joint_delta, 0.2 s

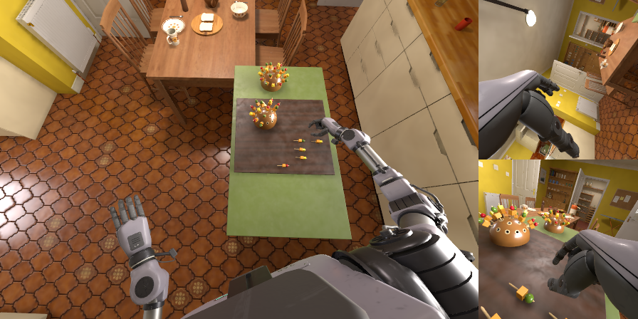R joints -11 51 82 90 -24 -18, 462 -531 81, 30 35 -89, 95 -19 25, 14, tips 15 26 124, 22 67 126, 5 43 74, -11 40 66, -27 38 59. L joints -49 23 130 -83 -24 71, 331 315 261, 68 42 -61, -73 29 -62, 96, tips 15 12 123, 26 -105 124, 5 -106 125, -16 -106 122, -40 -102 103. Torso joints 636. Base. Camera 209 -18 840, 29 -11 -95, -35 -94 0

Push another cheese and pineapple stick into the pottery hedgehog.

R473507503416506661501t500500500i500500500m500500500r500500500l500500499 L500499500500500499500m500500500 B500500500
